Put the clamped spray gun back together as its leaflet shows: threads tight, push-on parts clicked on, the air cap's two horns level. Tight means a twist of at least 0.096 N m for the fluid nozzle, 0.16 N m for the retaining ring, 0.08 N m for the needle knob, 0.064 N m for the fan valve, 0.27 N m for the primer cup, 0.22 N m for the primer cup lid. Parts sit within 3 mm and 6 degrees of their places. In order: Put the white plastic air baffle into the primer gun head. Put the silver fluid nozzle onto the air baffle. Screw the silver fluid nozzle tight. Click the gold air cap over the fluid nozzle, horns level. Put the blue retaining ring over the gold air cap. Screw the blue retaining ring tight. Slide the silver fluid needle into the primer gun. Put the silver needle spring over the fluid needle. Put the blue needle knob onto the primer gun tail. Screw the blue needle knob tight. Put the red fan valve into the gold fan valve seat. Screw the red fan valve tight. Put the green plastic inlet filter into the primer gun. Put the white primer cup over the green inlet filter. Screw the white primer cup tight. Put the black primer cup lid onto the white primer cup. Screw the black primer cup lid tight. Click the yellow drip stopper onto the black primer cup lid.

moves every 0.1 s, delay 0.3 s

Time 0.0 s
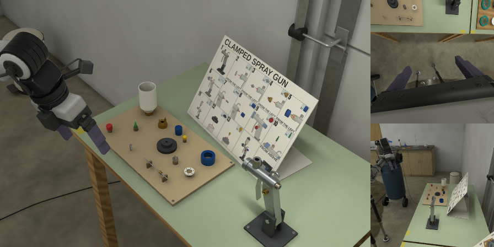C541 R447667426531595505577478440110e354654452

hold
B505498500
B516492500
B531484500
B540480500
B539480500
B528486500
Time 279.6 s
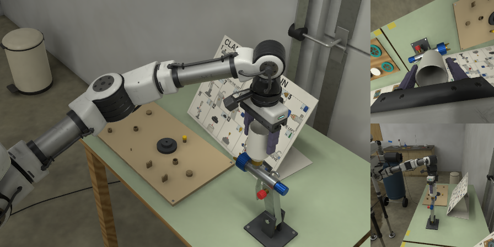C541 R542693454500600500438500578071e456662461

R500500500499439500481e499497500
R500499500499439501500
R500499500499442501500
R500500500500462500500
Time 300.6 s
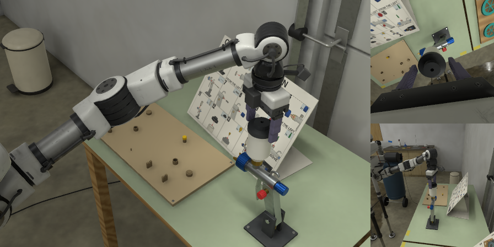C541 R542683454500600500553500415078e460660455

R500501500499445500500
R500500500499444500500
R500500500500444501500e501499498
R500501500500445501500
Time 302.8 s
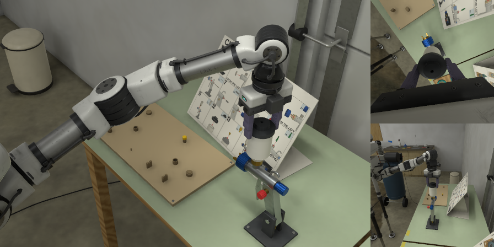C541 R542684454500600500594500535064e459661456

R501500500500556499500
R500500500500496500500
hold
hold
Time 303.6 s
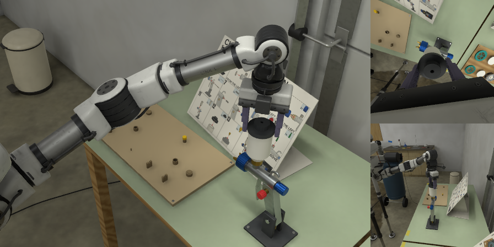C541 R542684454500600500596500472064e460662456

R500500500500537500500
R500500500500517500500
hold
R500500500500502499504
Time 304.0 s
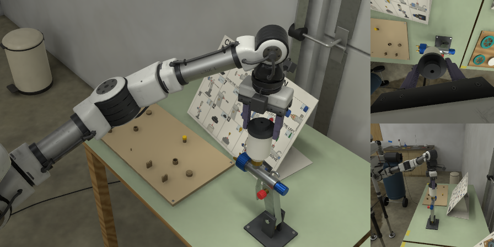C541 R542684454499600500581500442065e460661456

hold
R500500500500502500500
hold
hold
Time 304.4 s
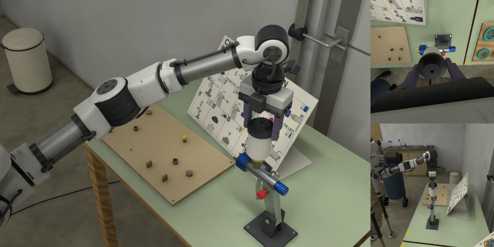C541 R542684454499600500578501437064e460662456

hold
R500500500500502500516
hold
hold
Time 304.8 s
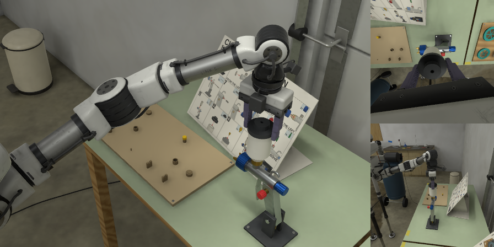C541 R542684454499600500578501437064e460662456

hold
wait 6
R500494500
R500488500
R500479500
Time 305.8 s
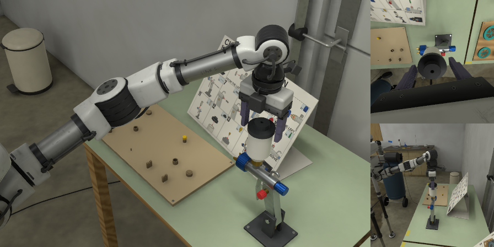C541 R542684454499600500577501436080e460662456

R499472501500500499497e500479485
R498464506500499496500e496474487
R496460513501499493500e493475494
R493466523502498489500e482484515
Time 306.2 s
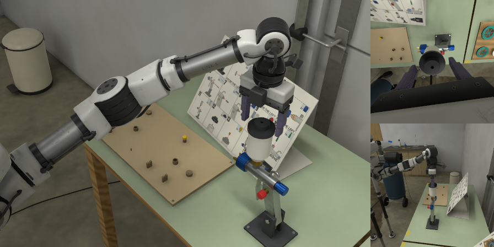C541 R542679454499600500577501436080e461659453

R490477533503498486500e468493536
R484494544504497484482
R478508549505497483474
R473524550506497484500
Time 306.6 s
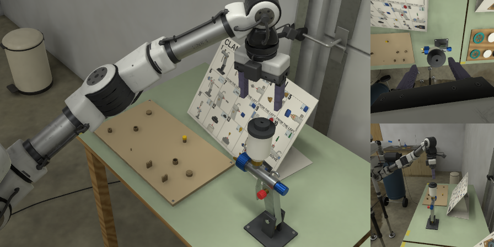C541 R541665460510599502578493437077e457650451

R471534549506497486493
R470541545507497489500e441533543
R470545541507498492494e445532533
R469549538507499495500e451531525
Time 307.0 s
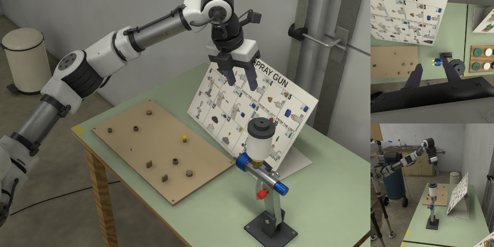C541 R532669479532594510577480439045e437656474

R469551536506499497496e453535520
R469553533506499499500e458532515
R469554531506500501500e460532511
R468557529506500503500e464528507
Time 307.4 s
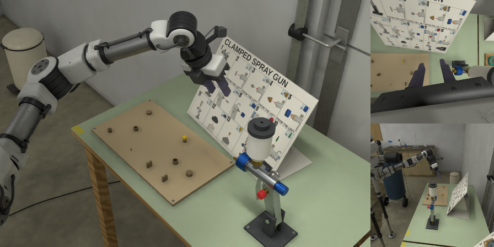C541 R520688495542589519576478439034e415669489

R469557528506501504500
R470559525505501506500
R471559524505501507500
R473560522505501507500e478523499
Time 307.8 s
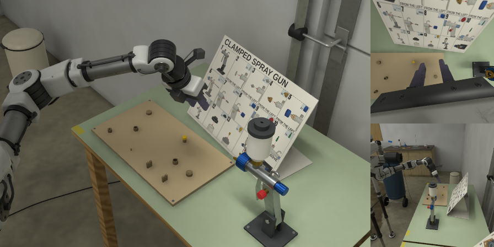C541 R507710508540587527577484438034e398682494

R477557521505501507500e484519499
R486550517503501506500e494515499
R495542514502501504500
R502526510
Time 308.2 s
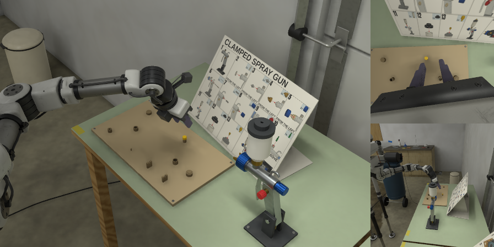C541 R496733517533589532576495436034e388692495

R503517506
R503508503
hold
R500501500
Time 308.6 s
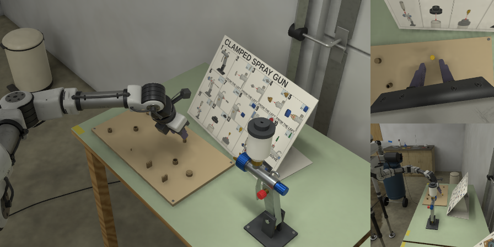C541 R494748522530589534576500434034e387698494

R500500500
hold
hold
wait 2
R504503504500500501500
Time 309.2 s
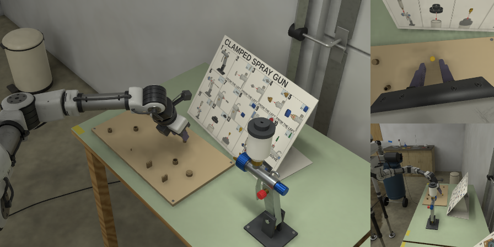C541 R495749523530589534576500435034e387700494

R508507508500501501500
R509512508
R507513507
R504509504
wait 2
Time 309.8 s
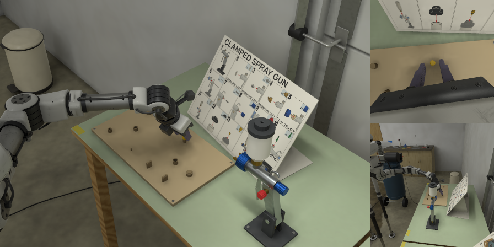C541 R497752525529589534575500434034e390701494

R500500500500500500466
hold
hold
hold
hold
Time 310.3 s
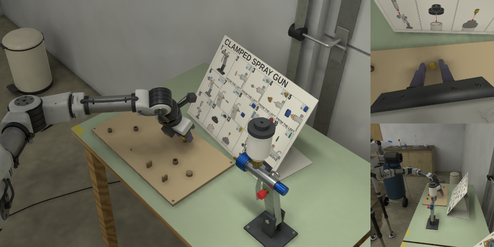C541 R498754526529589534575500434034e391702494

hold
hold
hold
R500495500
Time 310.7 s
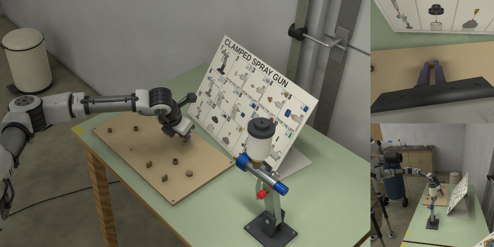C541 R498754526529589534575500434013e391702494

R500488500
R500477498
R500468495500501500500
R500456489500502501500e500475502
R501448482500503501500
R503441474500504501500
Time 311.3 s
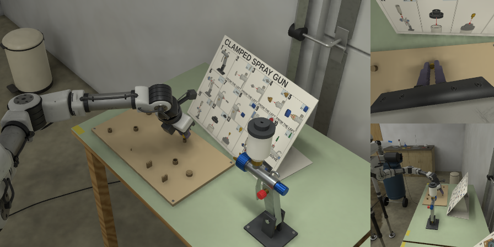C541 R498750526529589534575500434013e391700494

R505441470500506501500
R507441466500507502500e509465498
R510443464500507502500
R513444461500508501500
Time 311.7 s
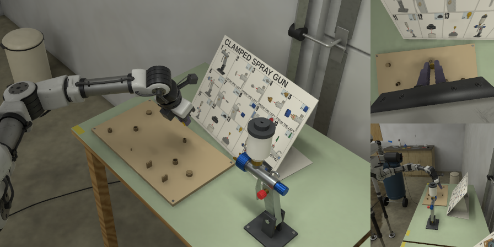C541 R499730519530589533572501431013e392690495

R515446460500509501500
R517448458500509501500e522471493
R519450456499509501500e525470491
R522453455499510500500e528472489
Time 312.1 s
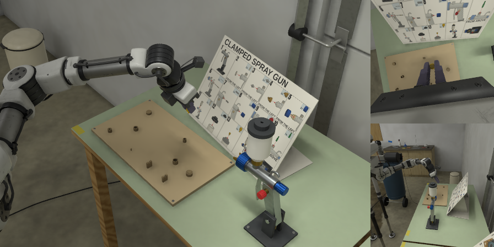C541 R502707505531590531565503424013e396677494

R525456454499511500500e531475487
R528460453500511499500e534477485
R532463451500511499500e538478482
R535468450499510499500e540480479
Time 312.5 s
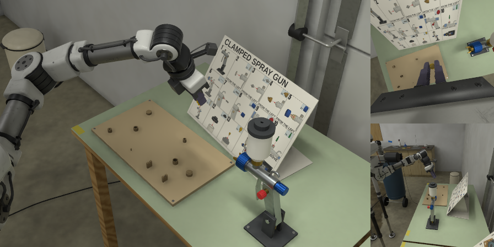C541 R509687488534590526555503416013e406665490

R537472451499510499500
R537480456499509498500
R534487463499508498500
R528497475500505498500
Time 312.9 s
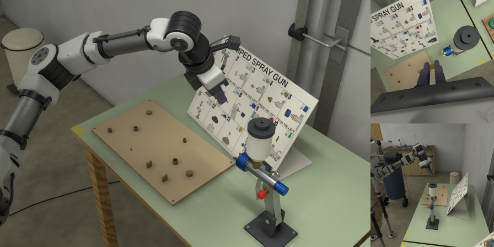C541 R521672469538590520542503409013e421656483

R521505486500503499500e515500491
R513509495
R508509500
R504507501
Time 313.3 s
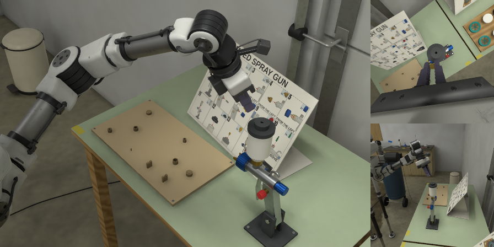C541 R535666454541590515532501405013e435653475

R502504501
hold
hold
hold
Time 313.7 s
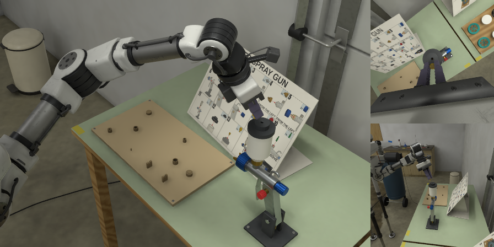C541 R539670453542590514531501405013e437654474

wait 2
R501501500
R502501501
R504501502
R505501502500500499500
R505502502
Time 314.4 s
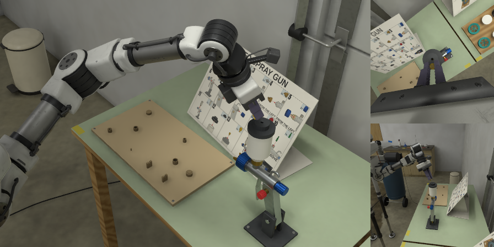C541 R539670453542590514531501405013e437655474

R504503502
R504503502
R505503501
R505503501
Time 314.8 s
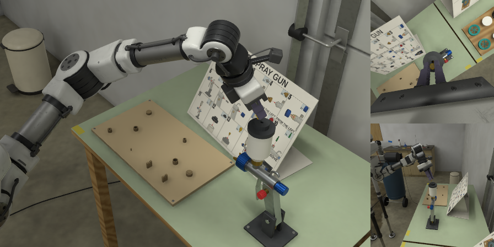C541 R541671453543589514531500405013e438655473

R505503502
R503503502
R502504501
R501505500
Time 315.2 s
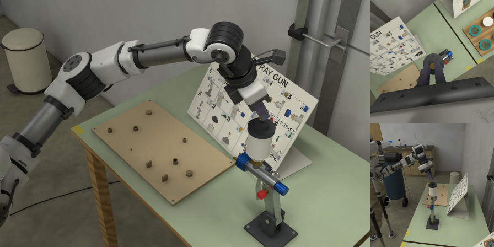C541 R543672454543589514531500405013e439656473

R501506500
R500506500
R500505500
R500507500
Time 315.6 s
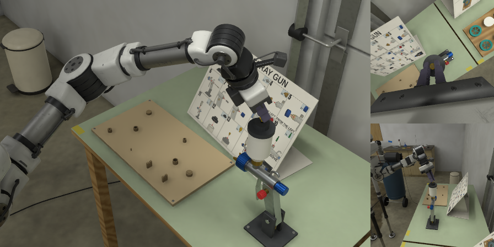C541 R543674454543589514531500405013e440657473

R500506500
R500505501
R500505501
R500506501
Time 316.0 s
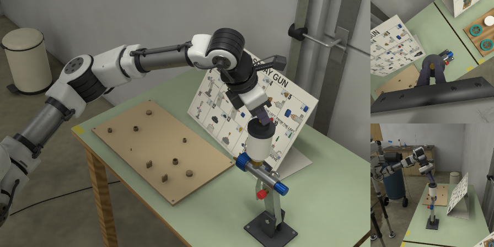C541 R543675454543589514531500405013e440658474

R500507501
R501508501
R501510501
R501511501
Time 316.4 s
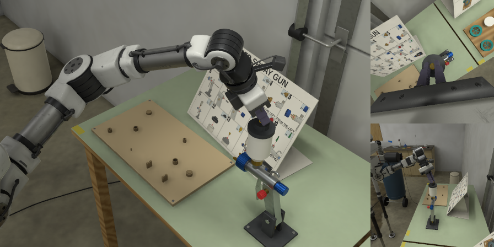C541 R543675454544589514531500405013e439658474

R501512501
R501512501
R501501501500500500500
R501501501500500501500
hold
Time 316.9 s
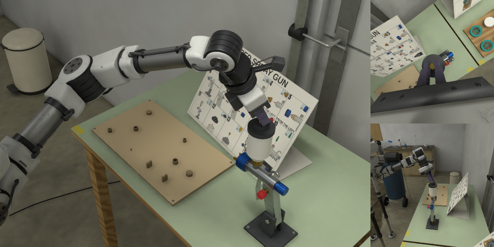C541 R543676454544588515531500405013e439659474

hold
R501502500500500500500
hold
hold
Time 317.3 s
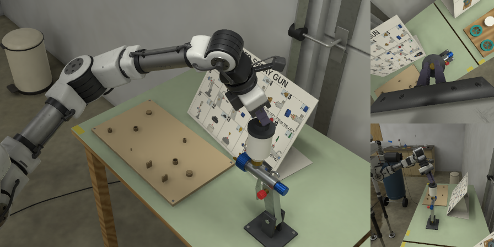C541 R543676454543589515531500405013e440659474

R500501501500500501500
R500500501
R500499501
R500497500
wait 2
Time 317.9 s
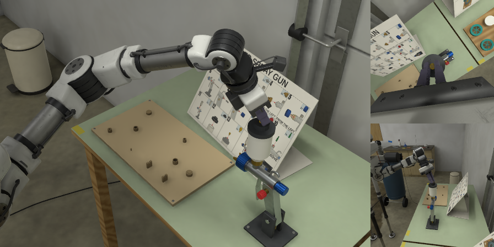C541 R543676454543589514531501405013e440659474

hold
hold
hold
R500500500500500500500
hold
hold
hold
R500500500500500500517
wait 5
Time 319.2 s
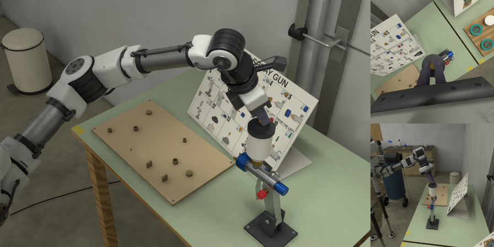C541 R543676454542590514531501405014e440659474

hold
R500498500
R500497501
hold
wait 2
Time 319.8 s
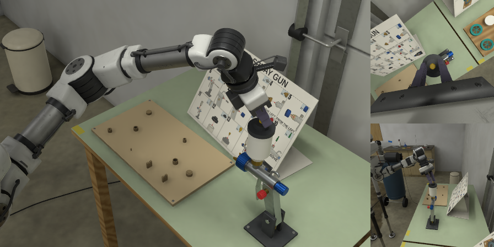C541 R543675454542590514531501405030e440659474

R498495499
R494489497500500499524
R485483491
R477482484499500500540
R465483472498501501540e484489505
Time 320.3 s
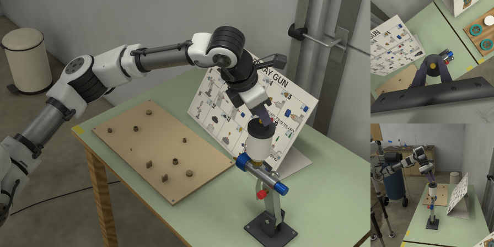C541 R543674454542589514531501405030e440658473

R457488463497501502540e481490507
R455494460497501502540e482493507
R461498464497501502540e487497506
R473501473498501501540e492499504
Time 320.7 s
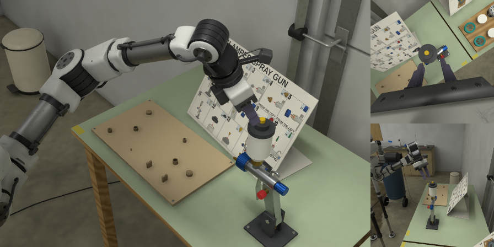C541 R532667446543590513530499405048e436655475

R483501483499501501531
R492501492
R497501497
hold
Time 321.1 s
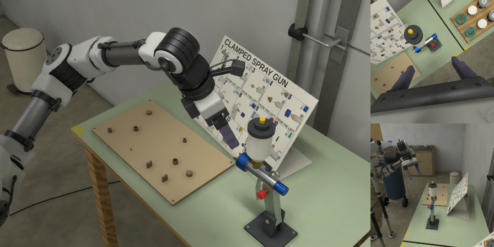C541 R518666434542590510529497405101e430653477

hold
hold
hold
hold
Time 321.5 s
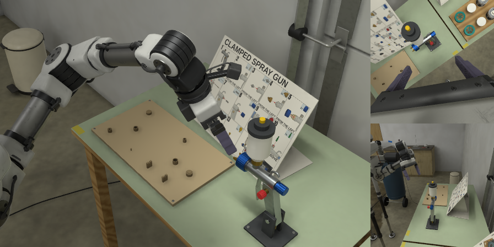C541 R517666432541591509529497404110e430653478

hold
hold
hold
hold
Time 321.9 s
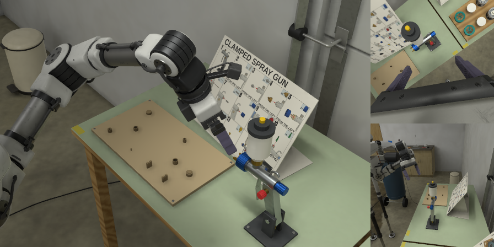C541 R517666432541591509529497404110e430653478

hold
hold
hold
hold
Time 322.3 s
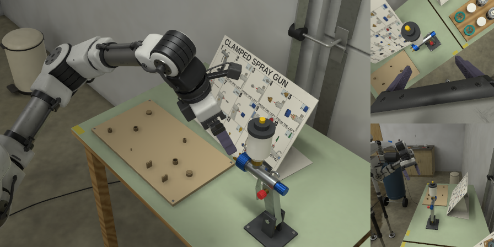C541 R517666432541591509529497404110e430653478

done
